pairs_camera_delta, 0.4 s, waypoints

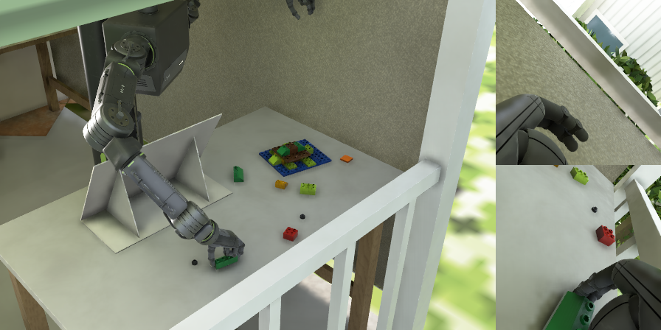R -63 245 1555, 0 84 54, 85 -28 44, 58, tips 13 6 105, 19 77 107, 5 76 105, -8 34 49, -18 34 45. L 190 -515 2005, 43 86 26, -74 18 65, 37, tips 12 -15 104, 20 -65 105, 5 -64 105, -8 -34 55, -18 -32 50. Base. Camera 1077, 0 -84 -55

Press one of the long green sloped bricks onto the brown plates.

R: position x=+56 y=-79 z=+16 rotation rx=+0.0 ry=+0.0 rz=-0.1 grip=-15 thumb thumb_x=+0 thumb_y=+31 thumb_z=-6 index index_x=+0 index_y=-11 index_z=+1 middle middle_x=+0 middle_y=-22 middle_z=-4 ring ring_x=+0 ring_y=+1 ring_z=-2 little little_x=+0 little_y=+0 little_z=-1 | L: position x=-1 y=+0 z=+0 grip=+1 thumb thumb_x=+0 thumb_y=+1 thumb_z=+0 index index_x=+0 index_y=+0 index_z=+0 ring ring_x=+0 ring_y=+0 ring_z=+0 little little_x=+0 little_y=+0 little_z=+0 | base forward=+0 left=+0 turn_left=+0.0
